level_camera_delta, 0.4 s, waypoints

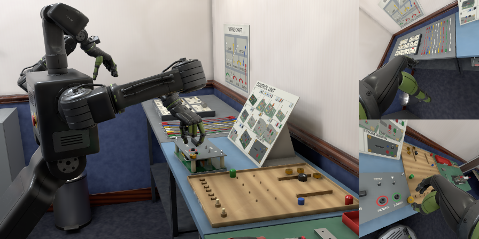R 25 447 1423, 1 100 0, 88 -1 -48, 35, tips 15 22 124, 23 71 125, 6 72 125, -10 40 66, -22 39 59. L -351 258 1868, 0 100 -1, -70 -1 -71, 96, tips 15 12 123, 21 -106 124, 4 -106 125, -13 -107 122, -28 -104 102. Base. Camera 579, -1 25 97, 100 5 0

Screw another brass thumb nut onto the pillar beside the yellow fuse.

R500500500500500500501t500500500i500500500m500500500r500500500l501500501 L500500500 B502500506
